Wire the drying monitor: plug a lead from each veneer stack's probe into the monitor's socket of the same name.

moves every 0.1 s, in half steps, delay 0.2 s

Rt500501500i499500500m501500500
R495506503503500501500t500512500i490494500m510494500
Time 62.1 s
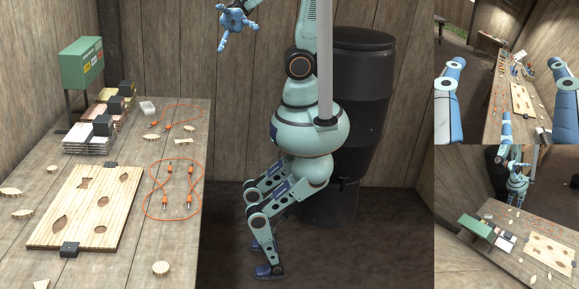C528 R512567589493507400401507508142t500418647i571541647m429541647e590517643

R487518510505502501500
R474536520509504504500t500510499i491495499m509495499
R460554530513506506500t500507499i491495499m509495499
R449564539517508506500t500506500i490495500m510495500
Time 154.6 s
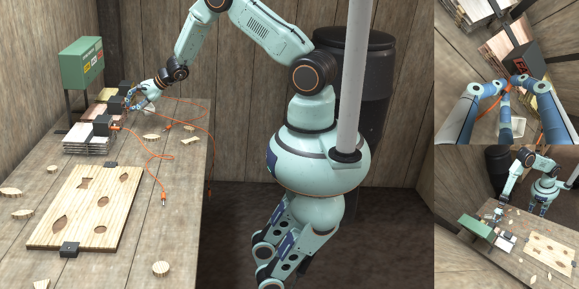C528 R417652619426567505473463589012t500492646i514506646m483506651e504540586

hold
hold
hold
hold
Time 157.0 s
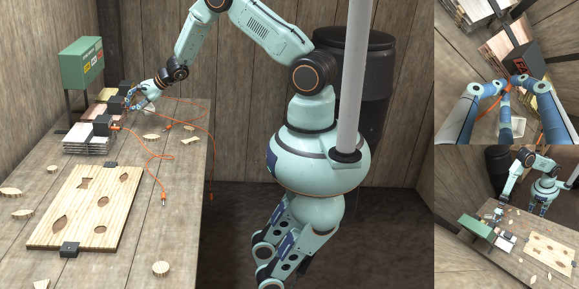C528 R417652619426567505473463589012t500492646i514506646m483506651e504540586

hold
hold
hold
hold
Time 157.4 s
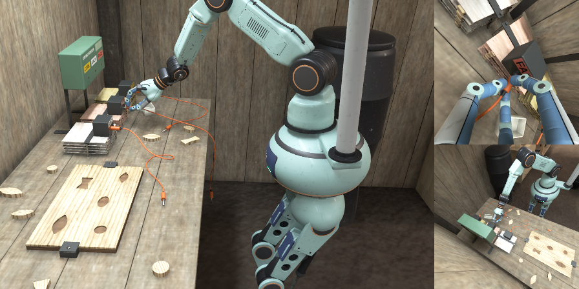C528 R417652619426567505473463589012t500492646i514506646m483506651e504540586

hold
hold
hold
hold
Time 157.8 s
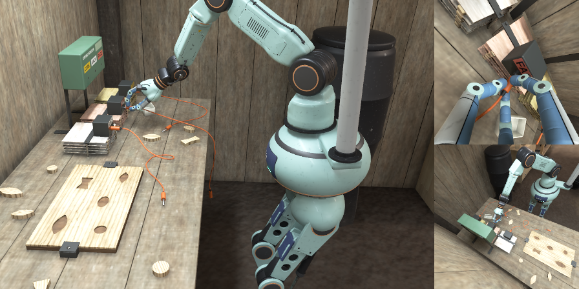C528 R417652619426567505473463589012t500492646i514506646m483506651e504540586

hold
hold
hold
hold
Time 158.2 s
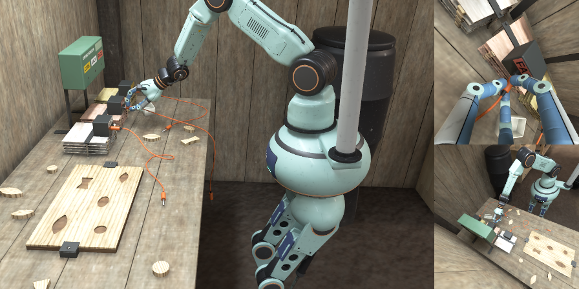C528 R417652619426567505473463589012t500492646i514506646m483506651e504540586

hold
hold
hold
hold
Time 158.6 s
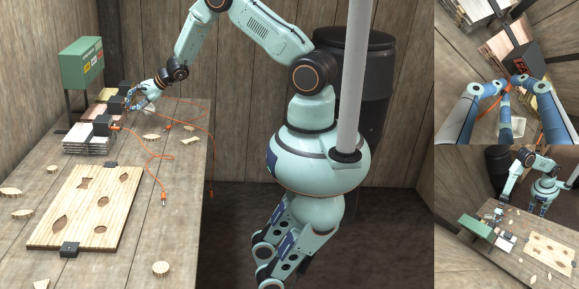C528 R417652619426567505473463589012t500492646i514506646m483506651e504540586

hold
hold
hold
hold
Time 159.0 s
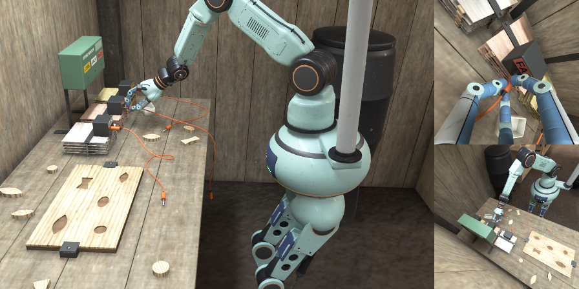C528 R417652619426567505473463589012t500492646i514506646m483506651e504540586

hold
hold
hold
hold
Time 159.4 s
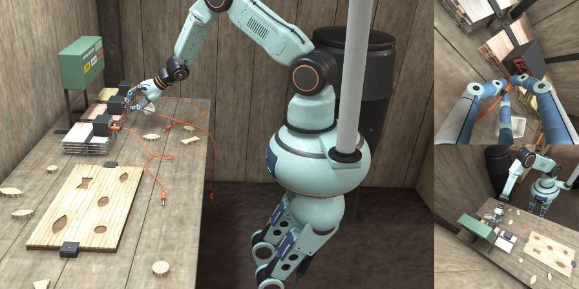C528 R417652619426567505473463589012t500492646i514506646m483506651e504540586

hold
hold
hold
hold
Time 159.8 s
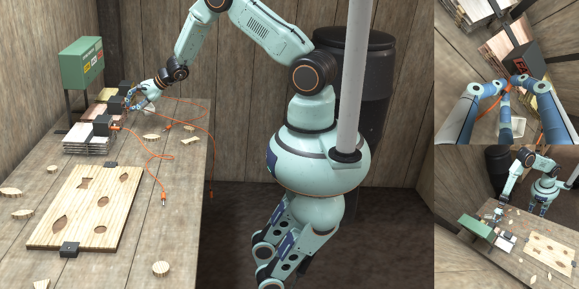C528 R417652619426567505473463589012t500492646i514506646m483506651e504540586

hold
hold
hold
Rt500495499i498502501m496507498
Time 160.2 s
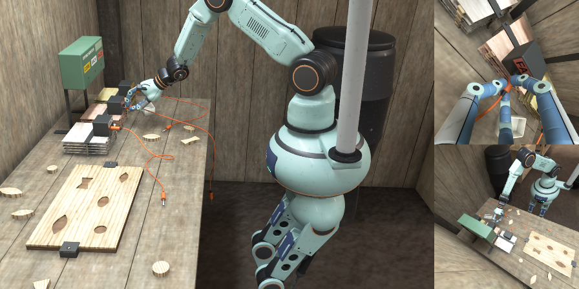C528 R417652619426567505473463589012t500492646i514506646m483506651e504540586

Rt500485498i497503501m493512498
Rt500487496i496504501m494514498
Rt500487496i499501500m500504497
Rt500498501m504495498
